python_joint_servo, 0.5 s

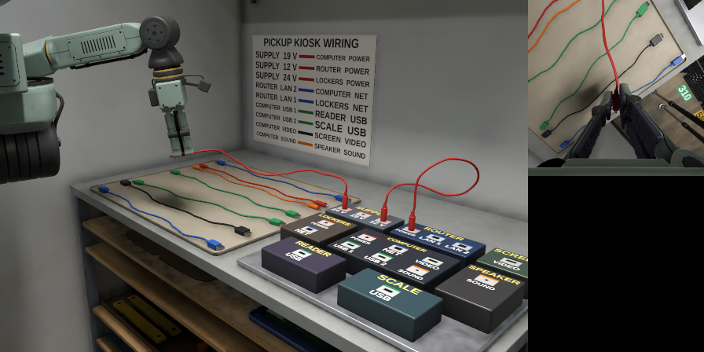R joints -82 103 66 128 66 92 -12, 580 68 965, 11 -8 -99, -62 -78 0, 11. Torso joints 615. Base. Camera 6 -833 1207, 64 71 -28, 74 -67 -1
arm.servo_j([-1.435, 1.805, 1.148, 2.227, 1.154, 1.613, -0.207])
arm.gripper.move(0.011)
torso.move(0.615)
base.move(0.000, 0.000, 0.000)

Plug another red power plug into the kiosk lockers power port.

arm.servo_j([-1.319, 1.924, 0.989, 2.237, 1.144, 1.484, -0.654])
arm.gripper.move(0.001)
